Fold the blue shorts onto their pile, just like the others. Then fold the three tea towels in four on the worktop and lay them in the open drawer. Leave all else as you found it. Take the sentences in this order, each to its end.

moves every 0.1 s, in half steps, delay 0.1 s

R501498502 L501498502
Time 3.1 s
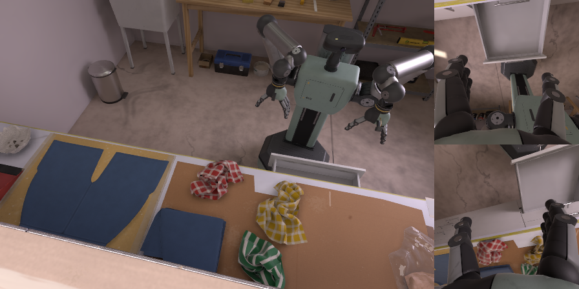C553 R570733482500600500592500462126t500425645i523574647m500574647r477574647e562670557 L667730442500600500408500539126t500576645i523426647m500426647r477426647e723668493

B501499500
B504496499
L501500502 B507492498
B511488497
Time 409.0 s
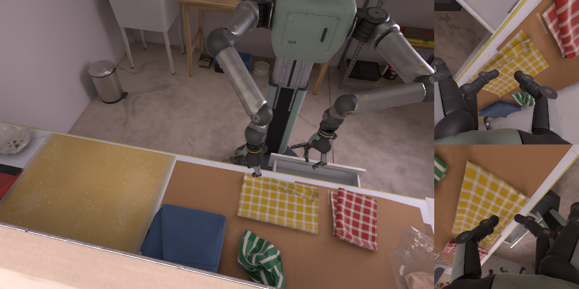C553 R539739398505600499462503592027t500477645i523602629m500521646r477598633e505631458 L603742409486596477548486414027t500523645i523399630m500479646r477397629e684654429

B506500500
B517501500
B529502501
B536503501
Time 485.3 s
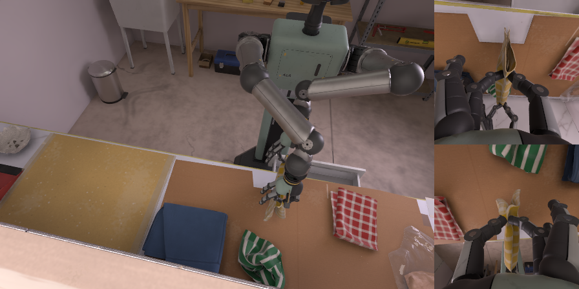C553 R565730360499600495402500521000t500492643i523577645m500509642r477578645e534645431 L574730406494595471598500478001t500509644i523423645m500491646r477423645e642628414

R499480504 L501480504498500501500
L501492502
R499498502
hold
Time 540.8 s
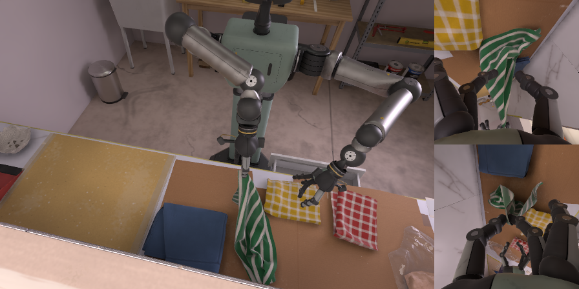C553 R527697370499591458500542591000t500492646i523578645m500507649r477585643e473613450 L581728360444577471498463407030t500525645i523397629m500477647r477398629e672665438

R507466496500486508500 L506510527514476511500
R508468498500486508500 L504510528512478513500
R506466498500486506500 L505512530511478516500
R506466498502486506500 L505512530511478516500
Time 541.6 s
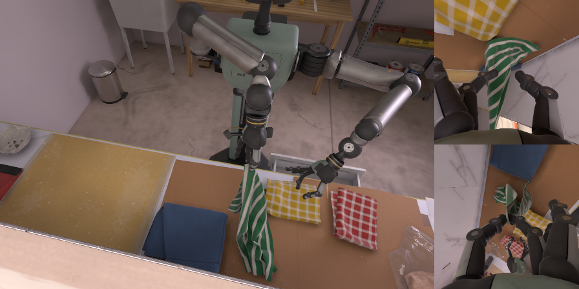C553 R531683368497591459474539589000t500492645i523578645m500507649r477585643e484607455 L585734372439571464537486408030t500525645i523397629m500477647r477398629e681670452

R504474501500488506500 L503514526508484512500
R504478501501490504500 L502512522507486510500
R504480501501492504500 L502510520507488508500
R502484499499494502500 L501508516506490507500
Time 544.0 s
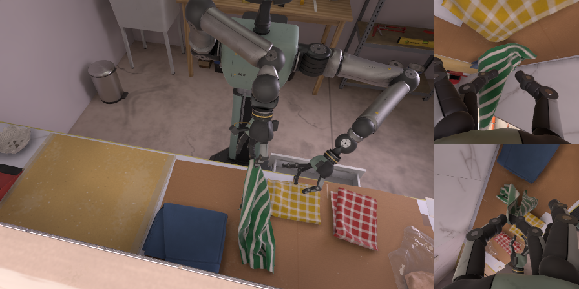C553 R533675367496591459462536585000t500492645i523578645m500507649r477585643e489604457 L586739379438567460554500416030t500525645i523397629m500477647r477398629e684671459

R499496504 L499496502
R499486504e506490498 L499486502e499488498
R499472502e505476496 L499472502e499472498
R497460503e505464496 L499460502e499460498
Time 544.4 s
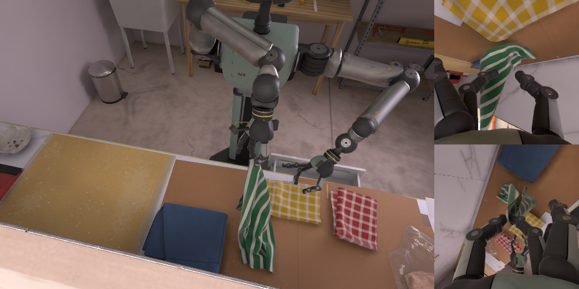C553 R533674367496591459462536585000t500492645i523578645m500507649r477585643e489603457 L586738379438567460554500416030t500525645i523397629m500477647r477398629e684670459

R497452505e506460498 L497450503e499458498
R497446505e506460500 L497446505e500458500
R499452502e506462498 L499452504e500458500
R499458502e505462496 L499458502e499460498
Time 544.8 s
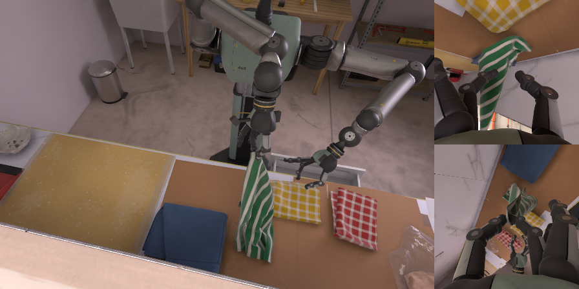C553 R533664367496591459462536585000t500492645i523578645m500507649r477585643e489594458 L586728379438567460554500416030t500525645i523397629m500477647r477398629e684661460

R497458503e505462496 L499458502e499458498
R497456503e505464496 L498456501e499460498
R497460503e503464495 L498458501e499460498
R497460505e503462495 L497462505e499460498
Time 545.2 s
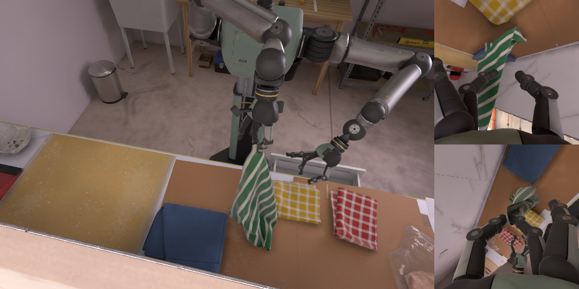C553 R533655366496591459462536585000t500492645i523578645m500507649r477585643e489585458 L586718379438567460554500416030t500525645i523397629m500477647r477398629e685652460

R497458505e505462496 L497456503e499458498
R499456504e506462498 L499456502e499458498
R499458502e505462496 L499456502e499460498
R497464503e502464493 L499466504e499460496
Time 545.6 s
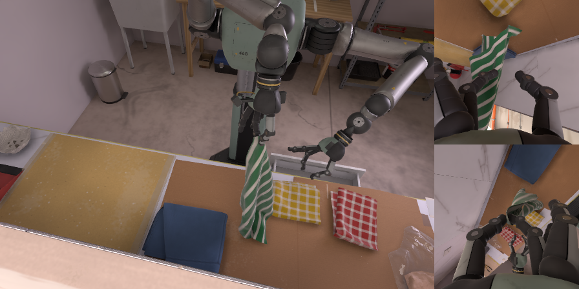C553 R533646367496591459462536585000t500492645i523578645m500507649r477585643e489576458 L586709379438567460554500416030t500525645i523397629m500477647r477398629e684643460

R497476503e502472491 L499478502e498466494
L496488501
hold
R499498504 L499498502
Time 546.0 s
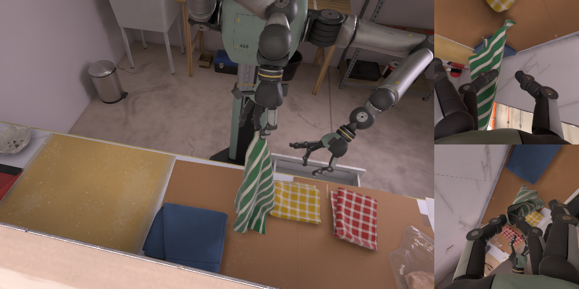C553 R533641366496591459462536585000t500492645i523578645m500507649r477585643e489570457 L586704379438567460554500416030t500525645i523397629m500477647r477398629e684637459

hold
hold
hold
hold
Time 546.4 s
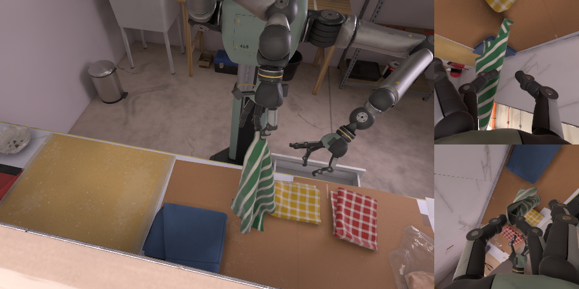C553 R533641366496591459462536585000t500492645i523578645m500507649r477585642e489570457 L586705379438567460554500416030t500525645i523397629m500477647r477398629e684637459

hold
hold
hold
hold
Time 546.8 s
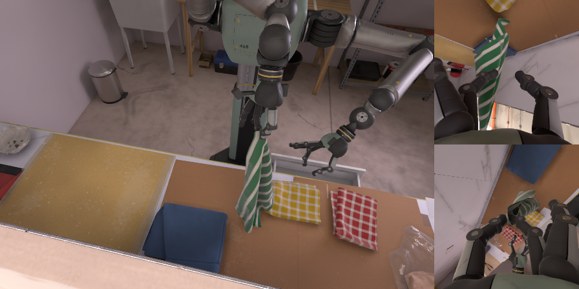C553 R533641366496591459462536585000t500492645i523578645m500507649r477585642e489570457 L586704379438567460554500416030t500525645i523397629m500477647r477398629e684637459

hold
R497494505501496502500
R495490506501494502500 L496496501499502502500
R493486506499490504500 L494494500499506502500
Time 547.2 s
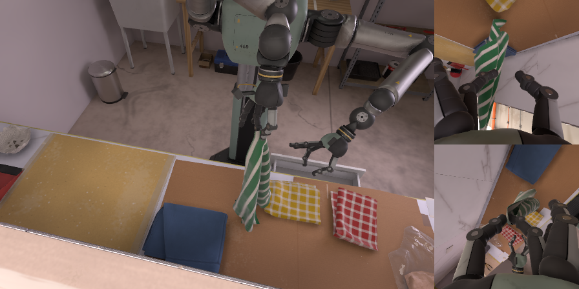C553 R533640367496591459460536584000t500492645i523578645m500507649r477585642e489569458 L586704379437567460554500416030t500525645i523397629m500477647r477398629e684637459

R494484508500486506500 L494494500500508500500
R494480508500484508500 L491492498500508500500
R494478508500480508500 L489492499500510500500
R493476510500478508500 L491490496499512502500
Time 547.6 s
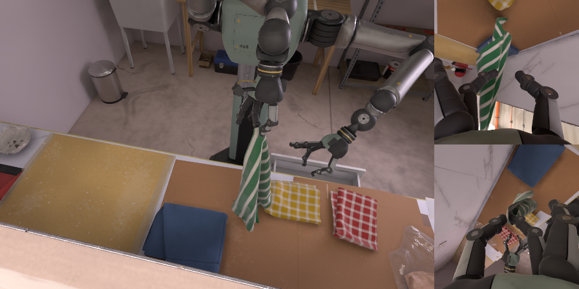C553 R532637367495591459451534580000t500492645i523578645m500508649r477585642e489568459 L585704379435567463549500413030t500525645i523397629m500477647r477398629e684637458

R491474511501476510500 L490488495499512502500
R490474509501474512500 L489490497499512502500
R492478509501474512500 L489490497501512502500
R493480510501474510500 L489490497500514500500
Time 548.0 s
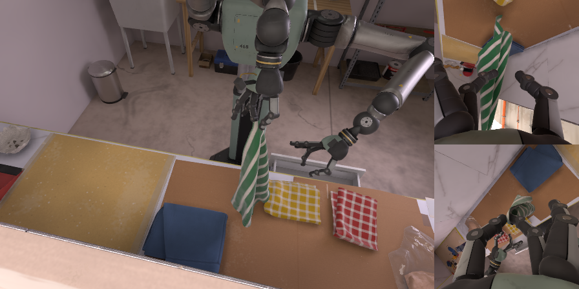C553 R531632369496591459435529570000t500493645i523578645m500507649r477585642e490565463 L583702377431565469541500409030t500525645i523397629m500477647r477398629e683637455

R493482510501476510500 L488490495498514501500
R490486509501476510500 L486490496499512502500
R493488510501474512500 L488490495501512502500
R493490510501476512500e499500498 L489490497500514500500
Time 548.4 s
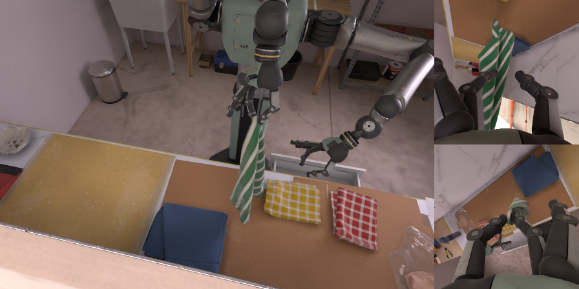C553 R530629370496591459419521554000t500493645i523578645m500507649r477585642e490562467 L580700376427564477531501405030t500525645i523397629m500477647r477398629e680636450

R493492510501476512500e495502497 L491490496498514501500
R490494509501474510500 L488490495499512502500
R493496510501474510500 L486490496499512502500
R493494512501476510500e497502497 L489490497499512502500
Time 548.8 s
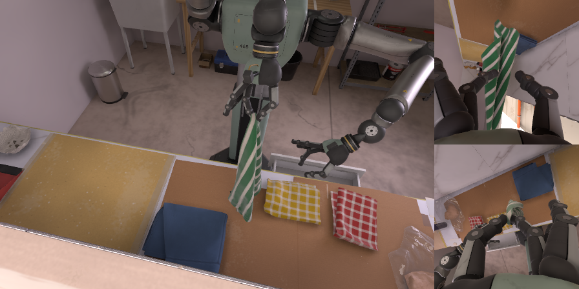C553 R529628371496591459409514540000t500493645i523578645m500507649r477585642e488562467 L579699375425564483522501402030t500525645i523397629m500477647r477398629e679636447

R491492513501474512500e497504497 L489490497501514502500
R491494511501474512500 L490490495500514500500
R492496509501476512500e498500499 L488490495500512500500
R492496509501476510500e494502493 L489490497499512502500
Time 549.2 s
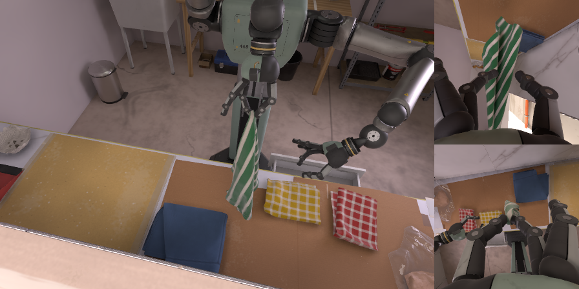C553 R527627373496591459402505521000t500493645i523578645m500507649r477585642e487561468 L576697373423563491512501401030t500525645i523397629m500477647r477398629e676636443

R493498510501476510500e495502497 L489490497499512502500
R493498510501476510500 L489490497500512500500
R493496510501478510500 L489490497500512500500
R495496510502482508500 L491494498500508500500
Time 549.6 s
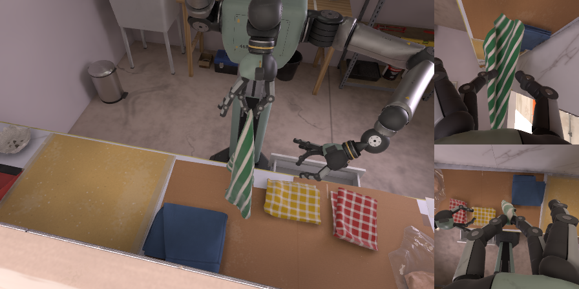C553 R526626374496591459400496501000t500493645i523578645m500507649r477586642e485560470 L574695372421562499502500400030t500525645i523397629m500477647r477398629e672634437

R494498508502486506500e498504494 L492496500498506501500
R496498507499490504500e495506491 L494494500498506501500e490492486
R495498506499492504500 Le493492490
R497498505 L496496501500502500500
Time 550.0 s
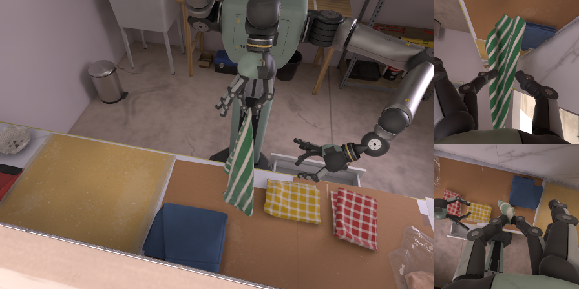C553 R526626375496591459401492492000t500493645i523578645m500507649r477586642e484561469 L573694371421561502497500400030t500525645i523397629m500477647r477398629e671634436

hold
hold
hold
hold
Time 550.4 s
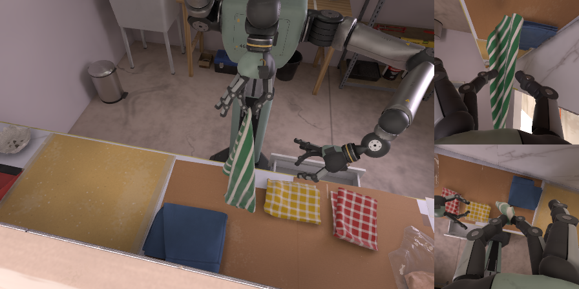C553 R525626375496591459401491490000t500493645i523578645m500507649r477586642e484560470 L573694371421561503496500400030t500525645i523397629m500477647r477398629e670633435

hold
hold
B499499500
B494494500
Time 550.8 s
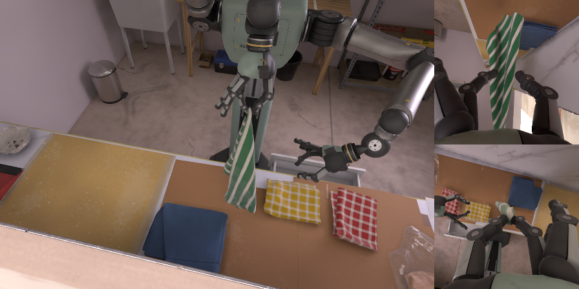C553 R525626375496591459401491490000t500493645i523578645m500507649r477586642e484560470 L573694371421561503496500400030t500525645i523397629m500477647r477398629e670633435

B483486500
B471476500
B463469500
B458464500
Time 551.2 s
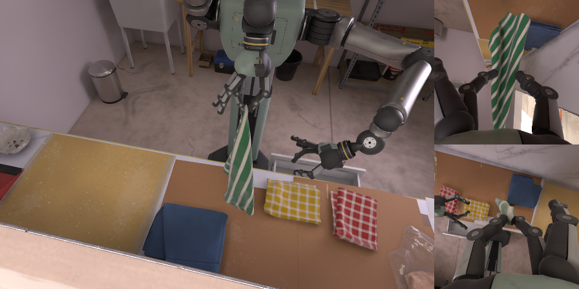C553 R522627381495592460401491490000t500493645i523578645m500507649r477586642e479560478 L569695377421561504496501400030t500525645i523397629m500477647r477398629e667633443

B457464500
B461467500
B470474501
B481483501
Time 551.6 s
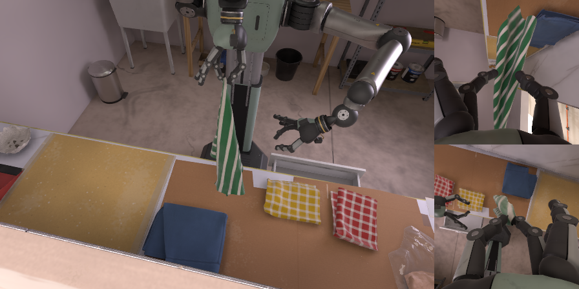C553 R508625409496591459401491490000t500493645i523578645m500507649r477586642e467560502 L555693404421562503496499400030t500525645i523397629m500477647r477398629e653633467

B492493500
hold
hold
hold
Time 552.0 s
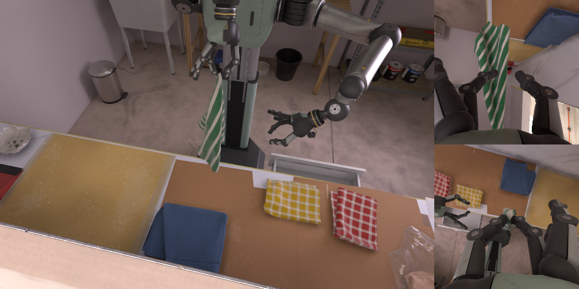C553 R506626410496591459401491490000t500493645i523578645m500507649r477586642e466561504 L554694406421561503496500400030t500525645i523397629m500477647r477398629e652633470

hold
hold
hold
hold
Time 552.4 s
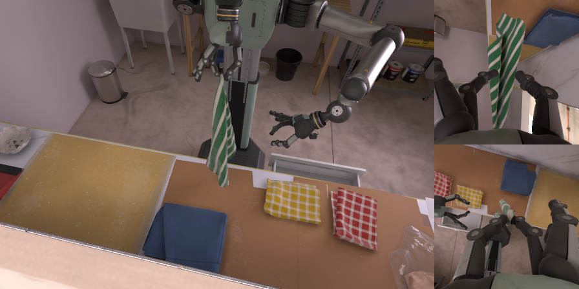C553 R507626410496591459401491490000t500493645i523578645m500507649r477586642e465560504 L555694406421561503496500400030t500525645i523397629m500477647r477398629e652633470

hold
hold
hold
hold
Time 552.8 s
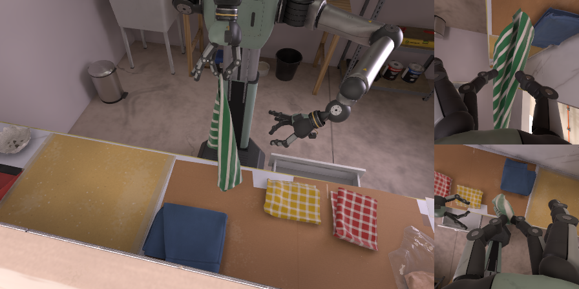C553 R507626410496591459401491490000t500493645i523578645m500507649r477586642e466560504 L554694406421561503496500400030t500525645i523397629m500477647r477398629e652633470

hold
hold
hold
hold
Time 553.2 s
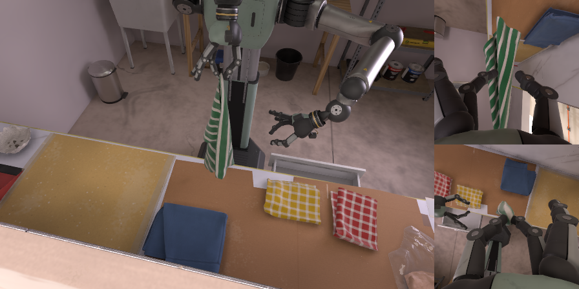C553 R507626410496591459401491490000t500493645i523578645m500507649r477586642e465560504 L554694406421561503496500400030t500525645i523397629m500477647r477398629e652633470

hold
hold
hold
hold
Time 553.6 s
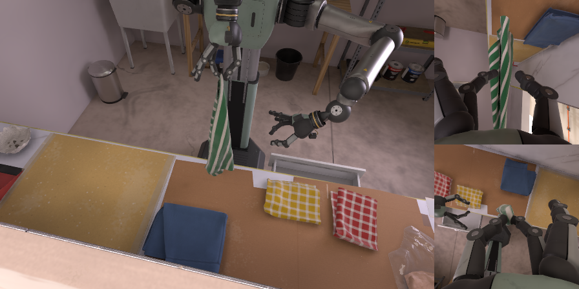C553 R507626410496591459401491490000t500493645i523578645m500507649r477586642e466560504 L554694406421561503496500400030t500525645i523397629m500477647r477398629e652633470

hold
hold
hold
hold
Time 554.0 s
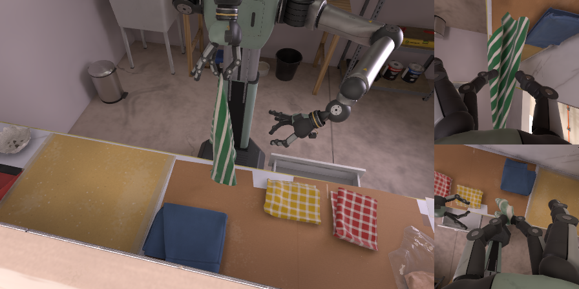C553 R507626410496591459401491490000t500493645i523578645m500507649r477586642e466560504 L554694406421561503496500400030t500525645i523397629m500477647r477398629e652633470

hold
R497498505
hold
hold
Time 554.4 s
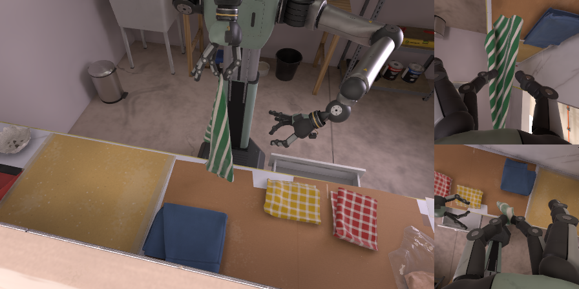C553 R507626410496591459401491490000t500493645i523578645m500507649r477587642e465560504 L554694406421561503496500400030t500525645i523397629m500477647r477398629e652633470

hold
hold
hold
hold
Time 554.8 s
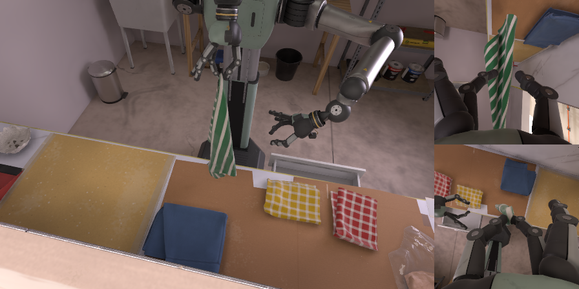C553 R507626410496591459401491490000t500493645i523578645m500507649r477587642e465560504 L554694406421561503496500400030t500525645i523397629m500477647r477398629e652633470

hold
hold
hold
hold
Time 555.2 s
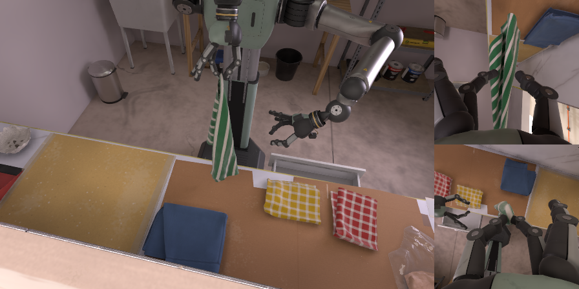C553 R507626410496591459401491490000t500493645i523578645m500507649r477587642e465560504 L554694406421561503496500400030t500525645i523397629m500477647r477398629e652633470

hold
hold
hold
hold
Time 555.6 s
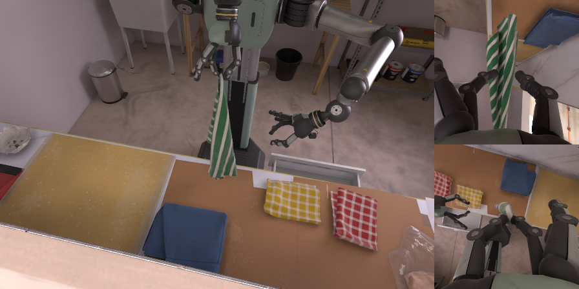C553 R507626410496591459401491490000t500493645i523578645m500507649r477587642e465560504 L554694406421561503496500400030t500525645i523397629m500477647r477398629e652633470

hold
hold
hold
hold
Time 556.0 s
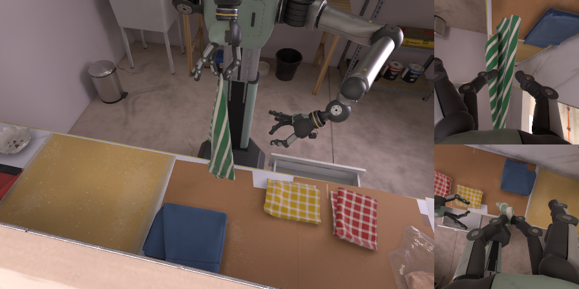C553 R507626410496591459401491490000t500493645i523578645m500507649r477587642e465560504 L554694406421561503496500400030t500525645i523397629m500477647r477398629e652633470

hold
hold
hold
hold
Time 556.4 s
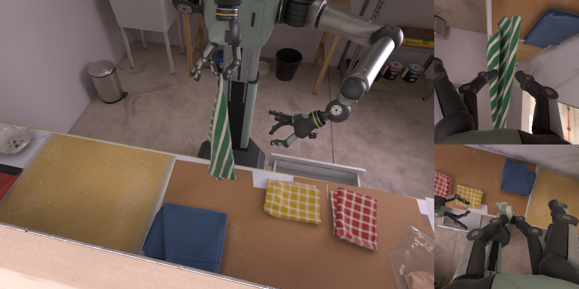C553 R507626410496591459401491490000t500493645i523578645m500507649r477587642e465560504 L554694406421561503496500400030t500525645i523397629m500477647r477398629e652633470

hold
hold
hold
hold
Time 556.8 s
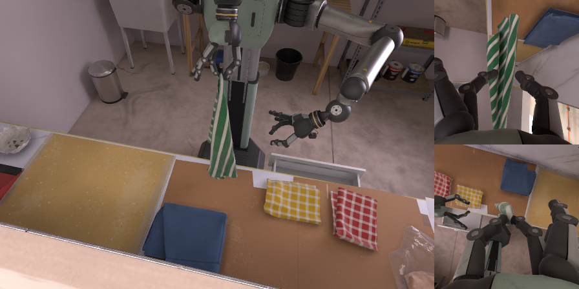C553 R507626410496591459401491490000t500493645i523578645m500507649r477587642e465560504 L554694406421561503496500400030t500525645i523397629m500477647r477398629e652633470

hold
hold
hold
hold
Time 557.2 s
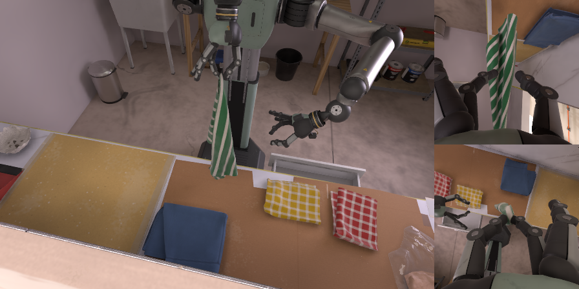C553 R507626410496591459401491490000t500493645i523578645m500507649r477587642e465560504 L554694406421561503496500400030t500525645i523397629m500477647r477398629e652633470

hold
hold
hold
hold
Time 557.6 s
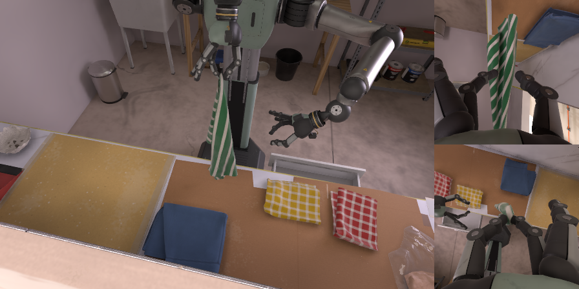C553 R507626410496591459401491490000t500493645i523578645m500507649r477587642e465560504 L554694406421561503496500400030t500525645i523397629m500477647r477398629e652633470

hold
hold
hold
hold
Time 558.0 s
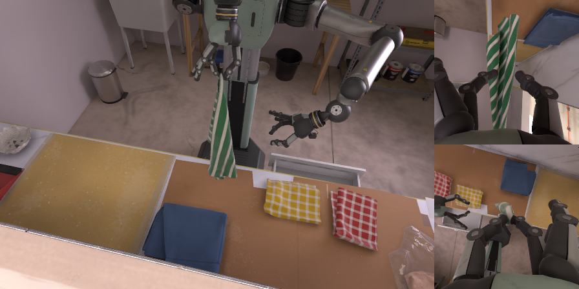C553 R507626410496591459401491490000t500493645i523578645m500507649r477587642e465560504 L554694406421561503496500400030t500525645i523397629m500477647r477398629e652633470

hold
hold
hold
hold
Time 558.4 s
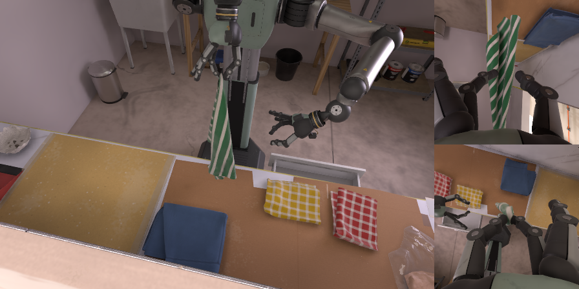C553 R507626410496591459401491490000t500493645i523578645m500507649r477587642e465560504 L554694406421561503496500400030t500525645i523397629m500477647r477398629e652633470

hold
hold
hold
hold
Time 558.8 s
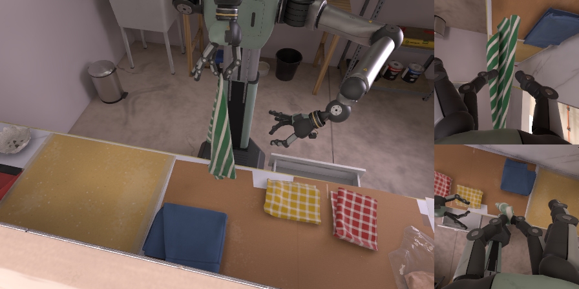C553 R507626410496591459401491490000t500493645i523578645m500507649r477587642e465560504 L554694406421561503496500400030t500525645i523397629m500477647r477398629e652633470

hold
hold
hold
hold
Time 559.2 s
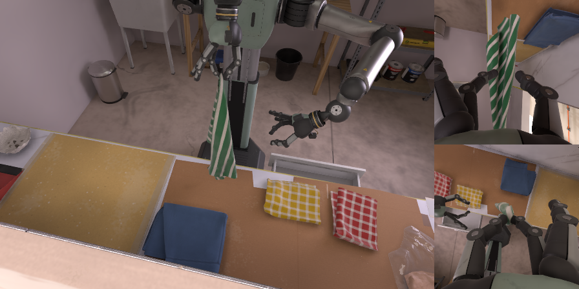C553 R507626410496591459401491490000t500493645i523578645m500507649r477587642e465560504 L554694406421561503496500400030t500525645i523397629m500477647r477398629e652633470

hold
hold
hold
hold
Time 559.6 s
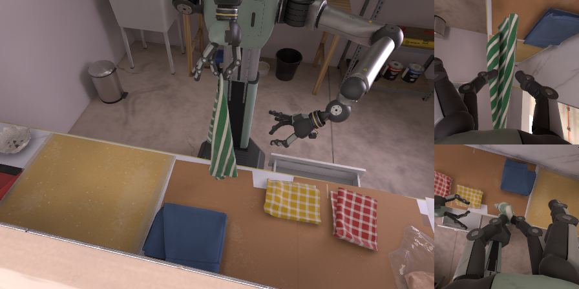C553 R507626410496591459401491490000t500493645i523578645m500507649r477587642e465560504 L554694406421561503496500400030t500525645i523397629m500477647r477398629e652633470

hold
hold
hold
hold
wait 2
